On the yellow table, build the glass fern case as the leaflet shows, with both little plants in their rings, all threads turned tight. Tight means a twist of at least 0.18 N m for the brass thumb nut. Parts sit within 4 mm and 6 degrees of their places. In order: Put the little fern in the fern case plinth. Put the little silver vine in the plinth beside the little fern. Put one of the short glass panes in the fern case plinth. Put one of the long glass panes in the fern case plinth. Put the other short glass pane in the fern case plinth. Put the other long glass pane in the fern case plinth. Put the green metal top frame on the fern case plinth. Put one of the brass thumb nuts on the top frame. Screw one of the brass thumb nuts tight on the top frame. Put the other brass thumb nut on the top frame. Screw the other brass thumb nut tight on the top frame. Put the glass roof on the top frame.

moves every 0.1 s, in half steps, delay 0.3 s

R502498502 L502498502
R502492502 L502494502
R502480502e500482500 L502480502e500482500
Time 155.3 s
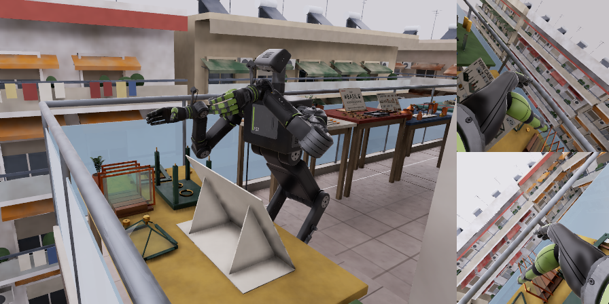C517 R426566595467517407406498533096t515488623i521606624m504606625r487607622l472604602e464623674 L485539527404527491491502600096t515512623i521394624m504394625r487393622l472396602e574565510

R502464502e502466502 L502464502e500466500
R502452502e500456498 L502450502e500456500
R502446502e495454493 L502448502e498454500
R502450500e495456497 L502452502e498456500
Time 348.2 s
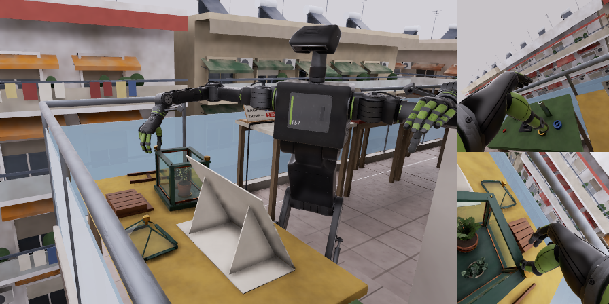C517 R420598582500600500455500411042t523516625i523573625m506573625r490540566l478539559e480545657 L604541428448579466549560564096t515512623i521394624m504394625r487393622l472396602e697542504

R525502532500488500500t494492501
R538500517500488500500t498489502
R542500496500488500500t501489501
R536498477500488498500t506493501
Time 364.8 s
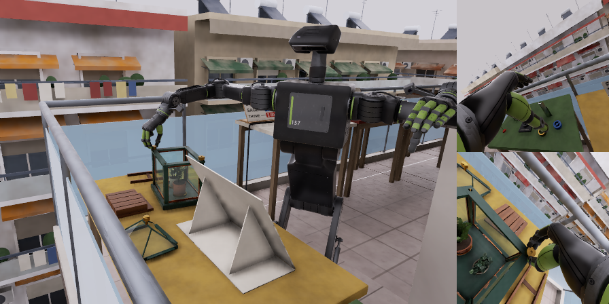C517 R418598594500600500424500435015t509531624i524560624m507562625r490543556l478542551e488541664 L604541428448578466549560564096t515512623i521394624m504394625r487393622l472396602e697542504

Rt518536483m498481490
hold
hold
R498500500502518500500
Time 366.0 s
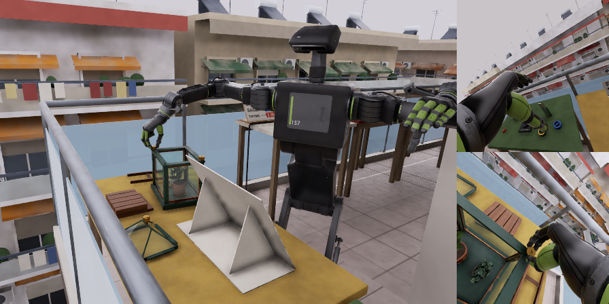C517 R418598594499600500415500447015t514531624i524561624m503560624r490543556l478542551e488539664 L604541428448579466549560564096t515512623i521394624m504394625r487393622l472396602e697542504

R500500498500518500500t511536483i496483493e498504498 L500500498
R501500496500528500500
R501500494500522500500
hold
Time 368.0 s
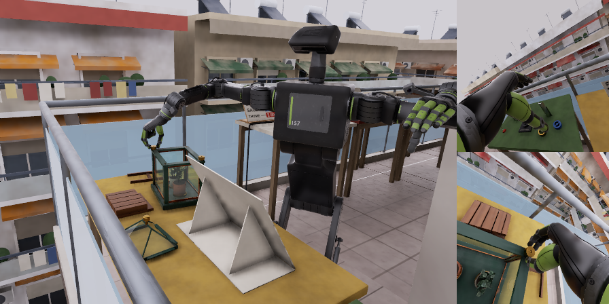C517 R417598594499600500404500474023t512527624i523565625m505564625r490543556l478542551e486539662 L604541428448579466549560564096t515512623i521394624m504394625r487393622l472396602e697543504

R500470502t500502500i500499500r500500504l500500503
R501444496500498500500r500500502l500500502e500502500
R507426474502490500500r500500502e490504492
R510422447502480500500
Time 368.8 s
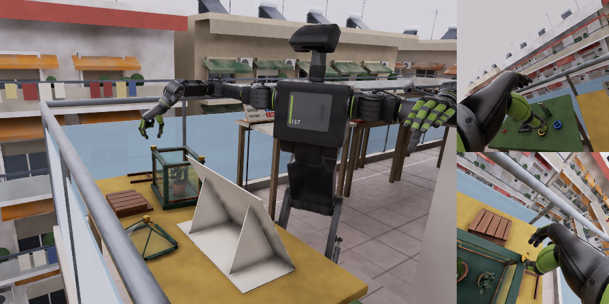C517 R418583589499600501406500466036t515521624i524572625m506572625r490541565l478539558e484539660 L604541428449579466549560564096t515512623i521394624m504394625r487393622l472396602e697541504

R520492402500462498500
R519502400500462500500
R519512400500464500500
R520518402500464500500
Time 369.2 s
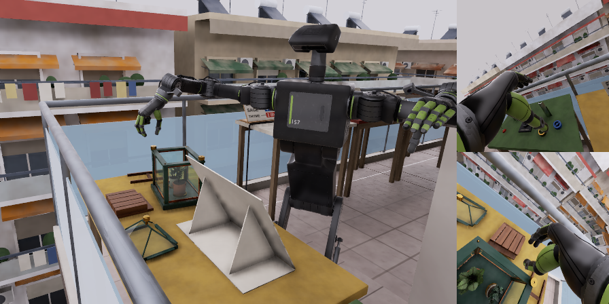C517 R421577567500600502419501442036t515521624i524572625m506572625r490540566l479540559e473539649 L604541428449579466549560564096t515512623i521394624m504394625r487393622l472396602e697541504

R520526404498464500500
R520532404498462500500
R520538404498462500500
R520542404498462500500
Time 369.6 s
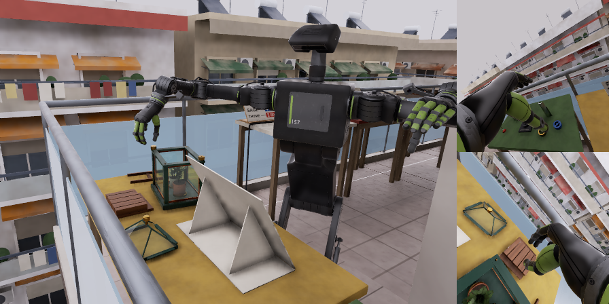C517 R425579545500600502439502421036t515521624i524572625m506572625r490540566l479540559e464540635 L604541428449579466549560564096t515512623i521394624m504394625r487393622l472396602e697541504

R519548407498464500500
R519550407498464500500
R519554409498464500500
R519556409496462501500
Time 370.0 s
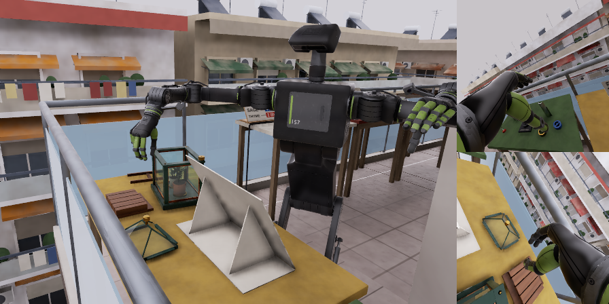C517 R428587526500600502461502408036t515521624i524572625m506572625r490540566l479540559e458542618 L604541428449579466549560564096t515512623i521394624m504394625r487393622l472396602e697541504

R517556411496462501500e508530403
R516554415498464500500e514528395
R513544430498472500500
R508532449498478500500
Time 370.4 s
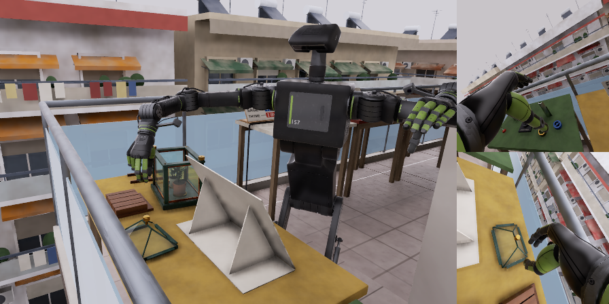C517 R433601503500600501491501400036t515521624i524572625m506572625r490540566l479540559e456548598 L604541428449579466549560564096t515512623i521394624m504394625r487393622l472396602e698541505

R506516476
R503504495
hold
R499496504498500500500
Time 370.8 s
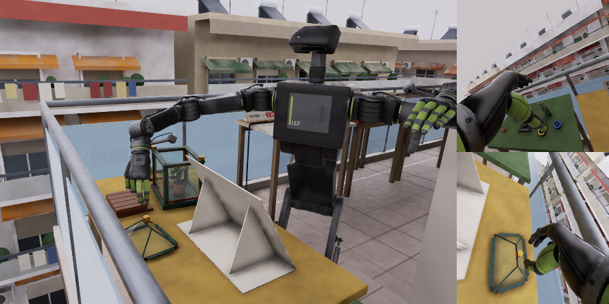C517 R435611487501600501514501401036t515521624i524572625m506572625r490540566l479540559e460554578 L604541428448579466549560564096t515512623i521394624m504394625r487393622l472396602e697542504

hold
hold
hold
hold
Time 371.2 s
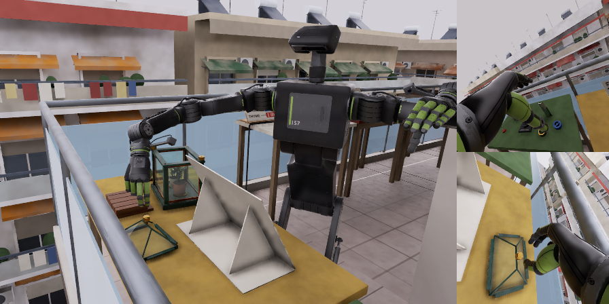C517 R435612486500600500515500401036t515521624i524572625m506572625r490540566l479540559e460555577 L604541428448579466549560564096t515512623i521394624m504394625r487393622l472396602e698542505

hold
hold
R499498504
hold
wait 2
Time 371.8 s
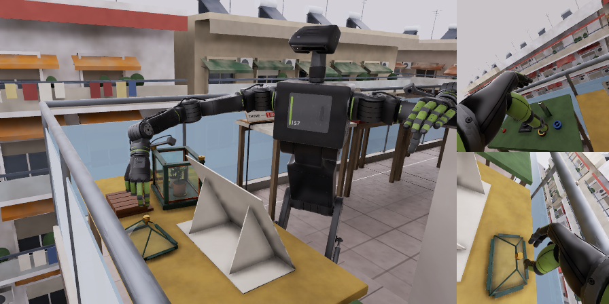C517 R435612486500600500515500401036t515521624i524572625m506572625r490540566l479540559e460555577 L604541428448579466549560564096t515512623i521394624m504394625r487393622l472396602e698542504

R502518502
R502540502
R502552502500500502500
R500552502
R501544504
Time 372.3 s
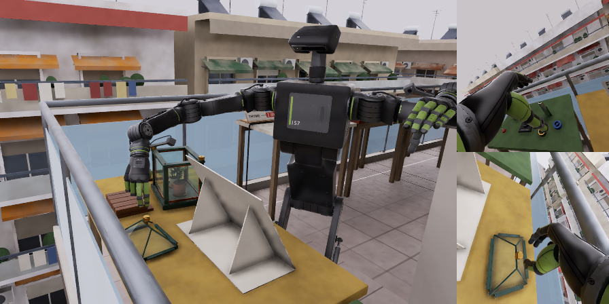C517 R435613486500600500515500401036t515521624i524572625m506572625r490540566l479540559e460556577 L604541428448579466549560564096t515512623i521394624m504394625r487393622l472396602e698542504

R501532504
R502516502
hold
hold
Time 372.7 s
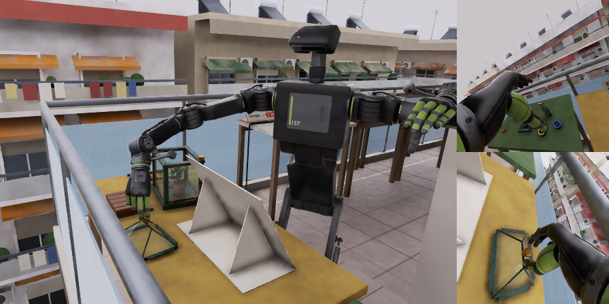C517 R435625486500600500515500401036t515521624i524572625m506572625r490540566l479540559e462561575 L604541428449579466549560564096t515512623i521394624m504394625r487393622l472396602e698542504

hold
Rt500504500i500495500m500495500
hold
Rt500504500i500495500m500495500
Rt500504500i500495500m500495500
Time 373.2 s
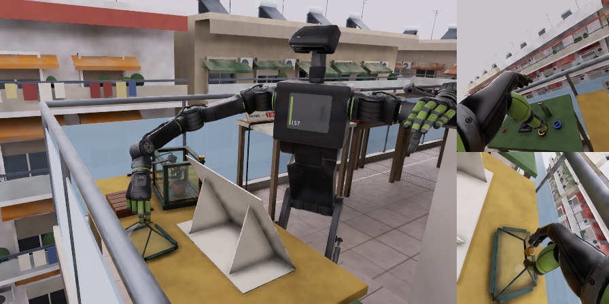C517 R435627486500600500515500401036t515521624i524572625m506572625r490540566l479540559e463562575 L604541428448579466549560564096t515512623i521394624m504394625r487393622l472396602e698542504

Ri500495500m500495500
Rt500503500i500495500m500495500
Rt500504500i500495500m500495500
Ri500495500m500495500
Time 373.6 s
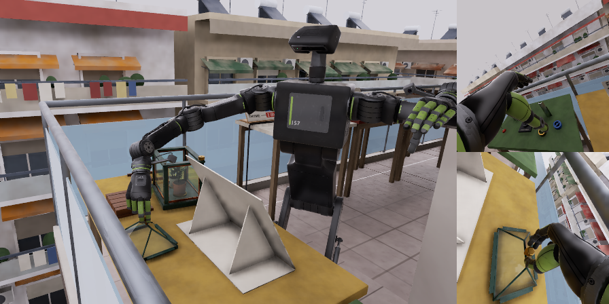C517 R435627486499600500515500401026t515525624i524566625m506567625r490540566l479540559e463562575 L604541428448579466549560564096t515512623i521394624m504394625r487393622l472396602e698542504

Rt500504500i500499500m500495500
Rt500501500m500495500
Rt500504499i499496499m500498499
Rt501511497i499492498m500496497r500500498l500500498
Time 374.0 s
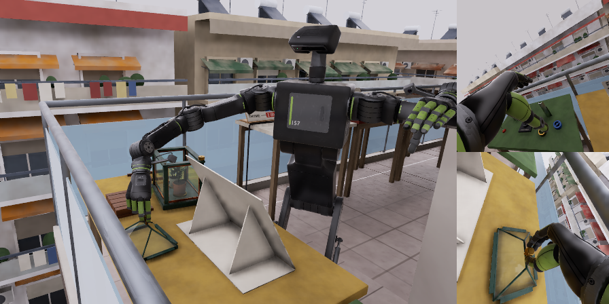C517 R435627486499600500515500401017t515529624i524562626m506560625r490540566l479540559e463562575 L604541428448579466549560564096t515512623i521394624m504394625r487393622l472396602e698542504

Rt501514496i499490497m500494496r500500497
Ri499491497l501500497
Rt501513496i498491497r500500497
Rt501514496i498491497m500493497r500500497l501501498
Rl500500498
Ri498490497r500500497l500500498
Rt501515496m499493497l500500498
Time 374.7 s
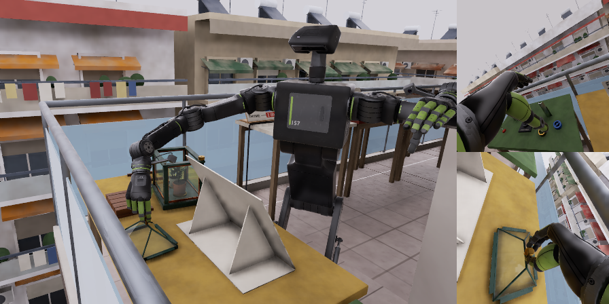C517 R435627486499600500515500401013t515531624i524560626m506559625r490540563l479540556e463562575 L604541428448579466549560564096t515512623i521394624m504394625r487393622l472396602e698542505

R500486502r500501497l500501498
R501464504t502516495l500501498
R497434507t502517494i498489496m500493497r500501498l500501498
R494408513500504500500t503519493m500492496r500501498e484456523
R494394520500506500500i498488495l500501499e481446528
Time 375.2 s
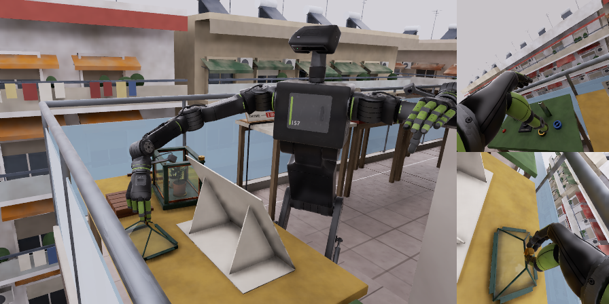C517 R435627486500600500515500401013t515531624i524560626m506559625r490540559l479540553e462562575 L604541428448579466549560564096t515512623i521394624m504394625r487393622l472396602e698542505

R495392525500506498500r500501499e486452531
R496396533500506498500i497488496r500502499e486456533
R497398537500506500500
R500402543500506500500
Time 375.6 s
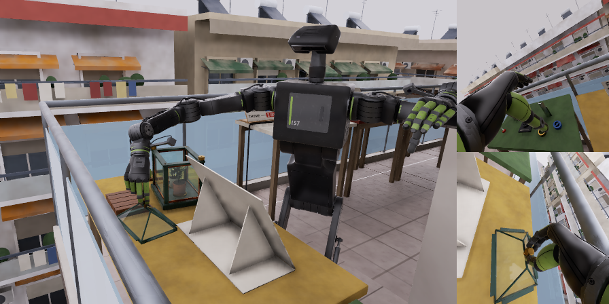C517 R434610489499600500513500401012t515532624i524560626m506558625r490541556l478541551e459553580 L604541428448579466549560564096t515512623i521394624m504394625r487393622l472396602e698542505

R503398546500506500500
R504406552500506500500
R507408556500506500500
R510412561500506498500
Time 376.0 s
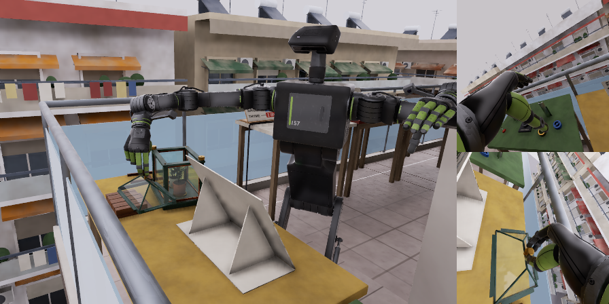C517 R433588496500600500508500400013t515532624i524560626m506558625r490543556l478542551e456545590 L604541428448579466549560564096t515512623i521394624m504394625r487393622l472396602e698542505

R513416565502506498500
R514420571502506500500
R517424576500506500500
R518432582500504500500
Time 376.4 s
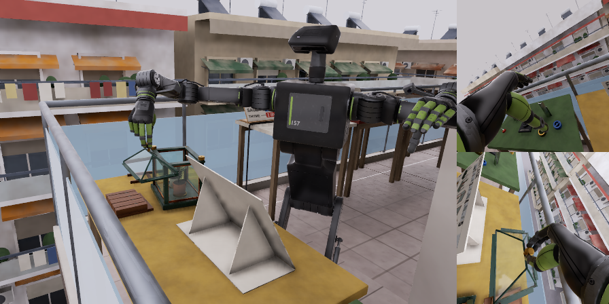C517 R434571507499600499504499400013t515532624i524560626m506558625r490543556l478542551e456539601 L604541428448579466549560564096t515512623i521394624m504394625r487393622l472396602e698542504

R521436586500504500500
R522446590502504498500
R522456593502504498500
R521468598500504500500
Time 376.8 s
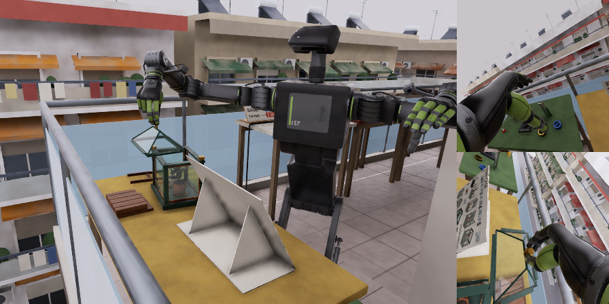C517 R438553525499600499498499400013t515532624i524560626m506558625r490543556l478542551e457537613 L604541428448579466549560564096t515512623i521394624m504394625r487393622l472396602e697542504

R521484600500504500500
R520502600500504498500
R517522599502504498500e542528581 Le500498498
R513544589e550532578
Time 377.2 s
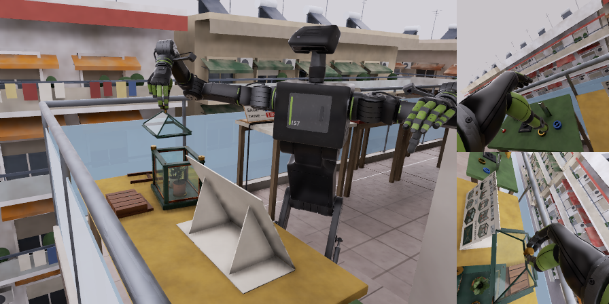C517 R442544545499600499495499400013t515532624i524560626m506558625r490543556l478542551e461538628 L604541428448579466549560564096t515512623i521394624m504394625r487393622l472396602e697542504

R507562576500502500500e555534575
R502574563500502500500
R497584549
R495578536
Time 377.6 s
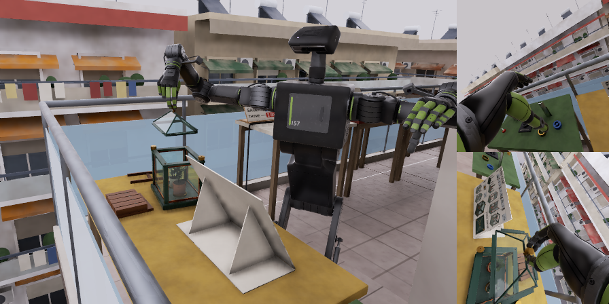C517 R446549566500600500492500400013t515532624i524560626m506558625r490543556l478542551e470544646 L604541428449579466549560564096t515512623i521394624m504394625r487393622l472396602e697542504

R496560523500502500500
R499538515
R499514506
hold
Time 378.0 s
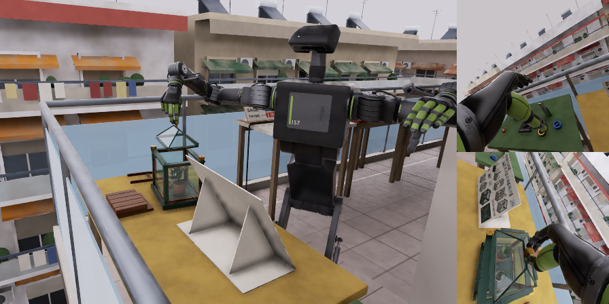C517 R445567577500600500491500400013t515532624i524560626m506558625r490543556l478542551e482549658 L604541428449579466549560564096t515512623i521394624m504394625r487393622l472396602e698541504

hold
hold
hold
hold
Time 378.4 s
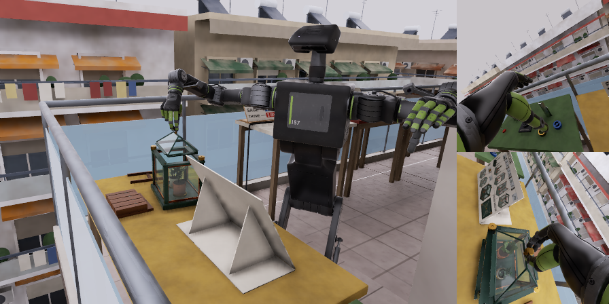C517 R445573579500600499490499400013t515532624i524560626m506558625r490543556l478542551e485550661 L604541428449579466549560564096t515512623i521394624m504394625r487393622l472396602e698541504

R504494497
hold
hold
hold
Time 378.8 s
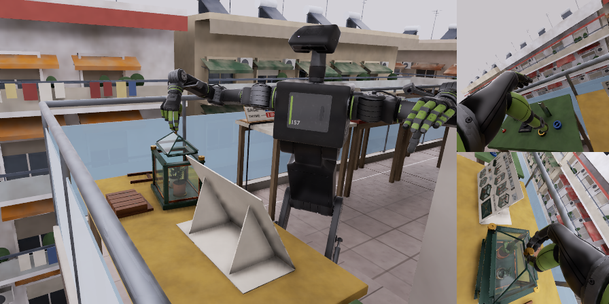C517 R445573579500600500490500400013t515532624i524560626m506558625r490543556l478542551e485550661 L604541428449579466549560564096t515512623i521394624m504394625r487393622l472396602e698541504

R504508499496504501500
R506520499492506502500e516514511
R504514501e512512508
R502500502e505506503
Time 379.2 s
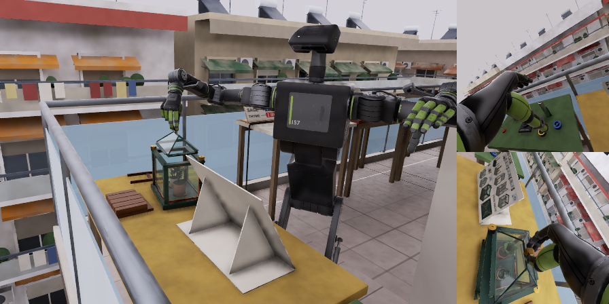C517 R445573579500600500490500400013t515532624i524560626m506558625r490543556l478542551e485549661 L604541428449579466549560564096t515512623i521394624m504394625r487393622l472396602e698541504

hold
hold
hold
hold
